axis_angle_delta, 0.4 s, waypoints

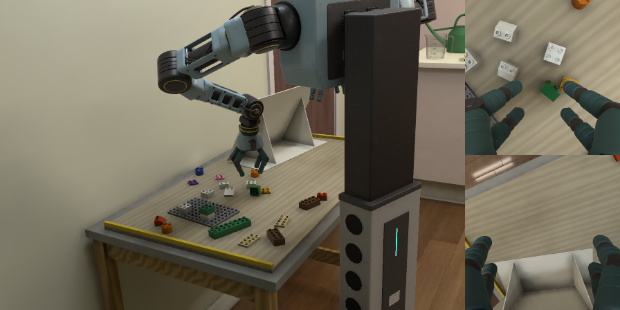R 352 -298 1048, 0 0 -100, 0 100 0, 112, tips 19 -66 131, 19 66 131, -19 66 131, -19 -66 131. L 356 75 866, 17 -6 -98, -37 -93 0, 45, tips 18 31 131, 19 -31 131, -19 -30 131, -19 31 131. Base. Camera -916 1060 1465, 77 -55 -32, -60 -79 -7

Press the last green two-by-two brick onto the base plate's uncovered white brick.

right position: 0.0 0.0 0.0
left position: -0.5 -2.7 -1.3; rotation: -0.05 -0.07 -1.00 27.6; thumb: 0.0 0.0 0.0; index: 0.0 0.0 0.0; middle: 0.0 0.0 0.0; ring: 0.0 0.0 0.0
base: 0.0 0.0 0.0
